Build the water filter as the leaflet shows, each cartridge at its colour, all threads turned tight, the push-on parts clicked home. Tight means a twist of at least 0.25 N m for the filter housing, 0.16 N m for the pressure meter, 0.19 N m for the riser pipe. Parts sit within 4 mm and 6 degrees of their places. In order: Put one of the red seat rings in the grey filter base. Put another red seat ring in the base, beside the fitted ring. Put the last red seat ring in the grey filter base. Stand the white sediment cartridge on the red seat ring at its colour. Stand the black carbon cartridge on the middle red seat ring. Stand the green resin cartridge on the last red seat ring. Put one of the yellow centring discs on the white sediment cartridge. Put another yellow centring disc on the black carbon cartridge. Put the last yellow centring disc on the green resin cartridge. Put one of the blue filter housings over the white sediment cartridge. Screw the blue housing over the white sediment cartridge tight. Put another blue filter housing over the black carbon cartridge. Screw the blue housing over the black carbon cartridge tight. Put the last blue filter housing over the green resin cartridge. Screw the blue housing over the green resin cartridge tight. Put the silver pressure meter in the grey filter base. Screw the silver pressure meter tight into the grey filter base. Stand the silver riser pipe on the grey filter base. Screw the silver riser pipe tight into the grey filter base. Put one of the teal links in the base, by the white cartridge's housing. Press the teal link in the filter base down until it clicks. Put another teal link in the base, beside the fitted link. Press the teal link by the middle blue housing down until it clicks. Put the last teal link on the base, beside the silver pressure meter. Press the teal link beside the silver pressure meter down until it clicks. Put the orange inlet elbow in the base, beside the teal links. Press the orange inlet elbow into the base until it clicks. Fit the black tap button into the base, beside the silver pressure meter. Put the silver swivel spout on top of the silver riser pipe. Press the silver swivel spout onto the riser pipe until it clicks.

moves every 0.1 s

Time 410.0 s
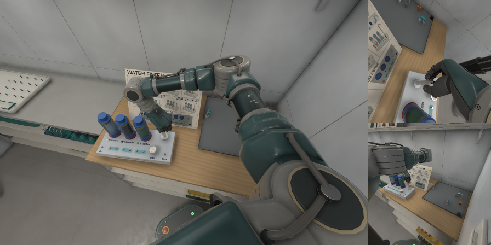C556 R473641341484598507589517459014t515531625i524559625m506561626r490540566l479539559e533567337 E473556

R499500497500522500500t501515495i499495498m499495497r500500497l500500497e502500500
R499500497501542500500t502519493i499493497m499493496l501500497
R499500496501554500500r500500497
R499500496500557501500t502514495i499494498r500500497l501501498
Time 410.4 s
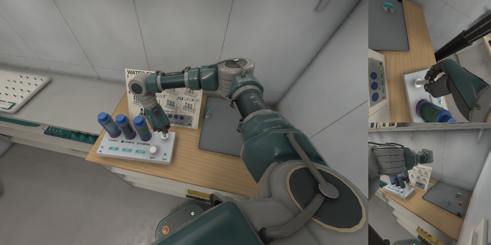C556 R473641341490598514561518422010t515534624i524558624m506560625r490540563l479539557e536569337 E473556

R499500496500558501500t502516495i498494498m500492497l501501498e525507497
R498500496500558501500t503517494i498493498r500500497l500500498e529505496
R498500497500558501500r500501497l500500498e532503495
R497500498500557501500t504518494i499494498l500500498
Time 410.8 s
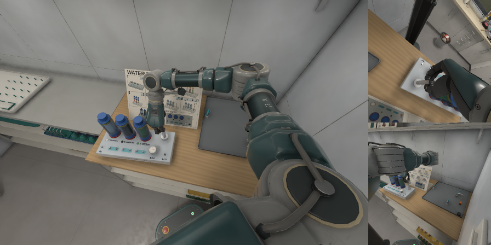C556 R472641340504598517477517404010t514534624i523557625m506560625r490540559l479540554e546571335 E473556

R497500499500557501500
R497500499501558501500r500501498l500501498e533500492
R497500500501558501500
R497499501501557501500
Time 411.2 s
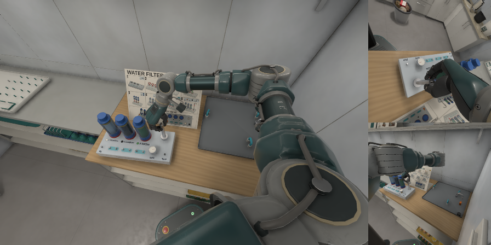C556 R471641341515598509416518449010t514534624i524557625m506560625r490541557l478541552e559571333 E473556

R497499501500554501500t503515495i498495498m500494497r500501499l500501499e521494494
R497499501500552501500t503512496i499496498m500495498e517501493
R498499501500551500500e514512491
R498499501500550500500t502515495i499494498m500495498r499501499
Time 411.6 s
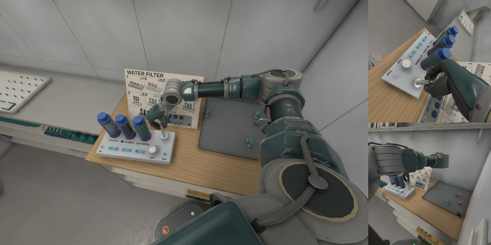C555 R471641341517598496403518517010t515533624i524558624m506560625r490542556l478542551e566572330 E473556

R499499502501552500500t503517494i498493498m500494498
R499499501501554500500t503518494
R499499501501557500500
R500499502501558500500
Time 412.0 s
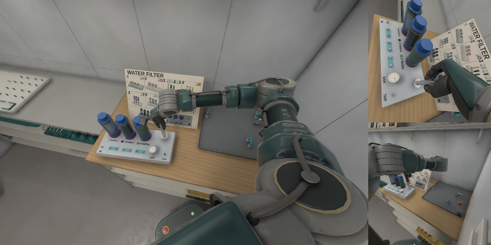C555 R471641341510598486441518579010t514533624i523557625m506560625r489543556l478542551e565578329 E473556

R500499501501559500500e475518503
R501499501500558500500
R501499500500548499500
R500499500500527499500
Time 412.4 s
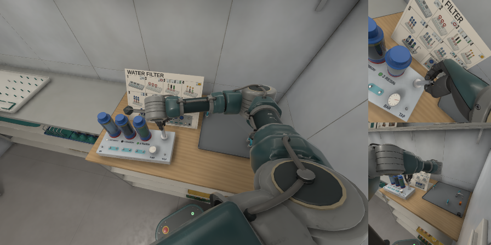C555 R471641341499598482501518598010t514533624i523557624m506560625r489543556l478542551e555585329 E473556

R500499500500510499500
hold
Rt506519494m500493497
Rt505515495i499495498m500494497
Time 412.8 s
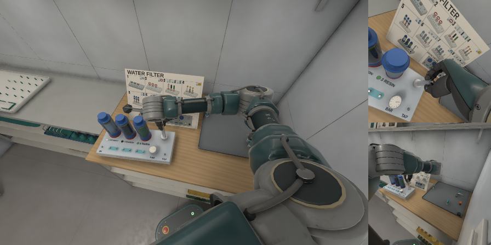C555 R471641342498598483509517598010t514533624i523557624m506560625r489543556l478542551e554586329 E473556

Rt502506498i500498499m500498499
Rt499500500i500501500m500501500
Rt500499500m500502500
R500499499500497499500t500499500i500502500m500503500
R499499499500480499500t501499499i500503500m500503500
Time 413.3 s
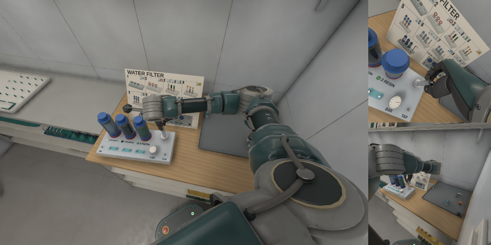C555 R471641342498598483509517598014t513530624i523558625m506561625r489543556l478542551e554586329 E473556

R499500498500459499500t501496499i500506500m500505500r500500501l500500501e523483500
R499500498500446499500t502495500i500507501m500505501r500498504l500498504
R499500497500442499500t502495500i500506501m500504500r500499504l500499503
R499500497500442500500t501498500m500502500r500498506l501498505
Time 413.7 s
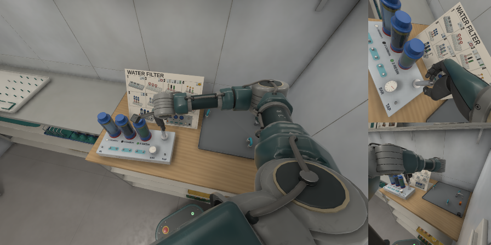C556 R471641341508598485456517588024t514526624i523565625m506567625r490541558l478541553e563580329 E473556

R499500497499442500500i500502500l500500503
R499499497499444500500t500501500r500499505l500500503e508476504
R498499496500446500500r500500502l501500502e497464511
R499499497500449500500r500500502e492468511
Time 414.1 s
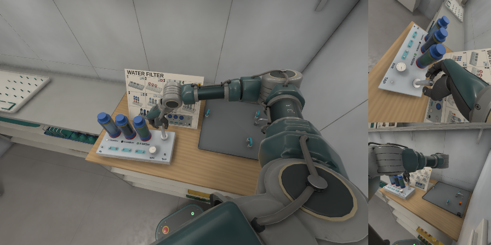C556 R471641341518598496404518523027t515525624i523567625m506568625r490540564l478540557e566570330 E473556

R500499497500450500500l501500501
R501500497499450500500r500500501l500500501
R501500496499448500500
R501500496499446500500l500499501
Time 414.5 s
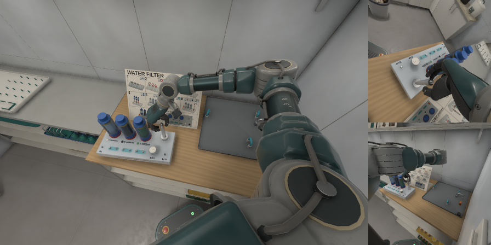C556 R471641341516598508412518456027t515526624i523568625m506568625r490540566l478540559e560567333 E473556

R501500496500444500500e471504508
R501499497500443500500e469501508
R502499498500442499500
R502499498500442499500
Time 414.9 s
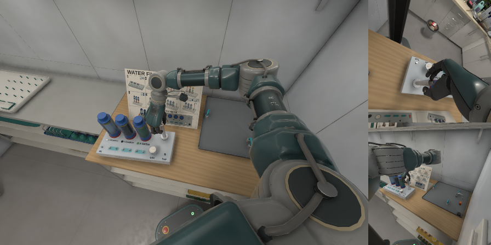C556 R472641340505599516468517407027t515526624i523568625m506568625r490540566l478539559e549568336 E473556

R502499499500442499500e466497505
R502499500501443499500
R502499501501443499500e471489504
R501500501501442499500
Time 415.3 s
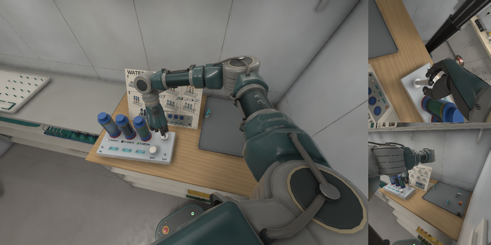C556 R472641340491598515544517412027t515526624i523568625m506568625r490540566l478539559e538566337 E473556

R501499502501442499500e479489502
R500499501500449499500
R500499500500469499500
R500500499
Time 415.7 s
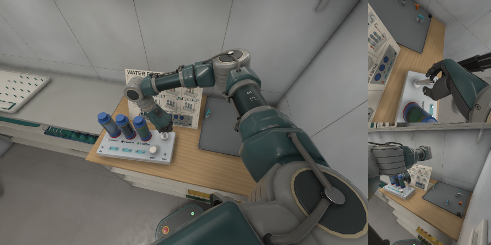C556 R472641341484599506589517458027t515526624i523568625m506568625r490540566l478539559e532563338 E473556

R500500499501498500500
hold
Rm500499500
R500499499t500505500i500494500m500494500
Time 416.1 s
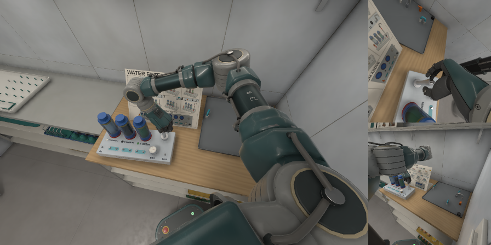C556 R472641341484598507590518460027t515526624i523568625m506568625r490540566l478539559e532563338 E473556

Rt500511500i500490500m500490500
R501499499500501500500t500504500i500498500m500499500
Rt500499500i500499500m500499500
Rt500499500i500499500m500499500
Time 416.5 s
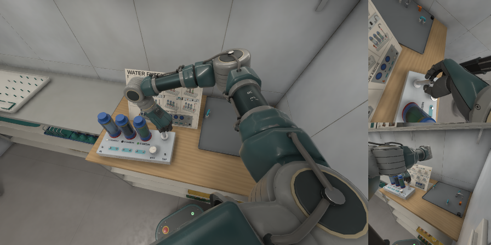C556 R473641341484598507589518459017t515530624i524562625m506563625r490540566l478539559e532563338 E473556

R499500498500501500500t501508498i500494499m500494499r500500499l501500499
R499500498500516500500t501515496i499492498m500492497r500500497l501500497e501501500
R499500497500537500500t502519494i499492497m500491496
R499500496500552500500r500500497
